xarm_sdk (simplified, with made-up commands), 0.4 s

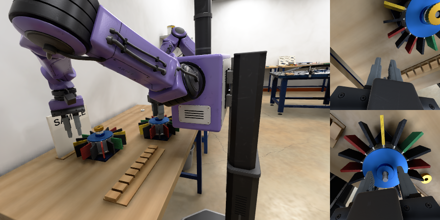R 298 -48 962, 0 0 -100, 84 -55 0, 52. L 430 331 1017, 0 0 -100, -60 -80 0, 19. Base. Camera -92 664 1231, 42 -86 -29, -90 -42 -7
right.set_servo_cartesian([298.0, -47.7, 962.4, 180.0, -0.1, 57.0])
right.set_gripper_position(467)
left.set_servo_cartesian([429.9, 330.9, 1016.6, -179.9, 0.0, -36.9])
left.set_gripper_position(171)
base.move(0.0, 0.0, 0.0)

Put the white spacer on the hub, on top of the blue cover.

right.set_servo_cartesian([333.1, -84.7, 1003.2, 179.9, -0.1, 62.1])
left.set_servo_cartesian([429.5, 330.6, 1017.0, -179.9, 0.0, -36.9])
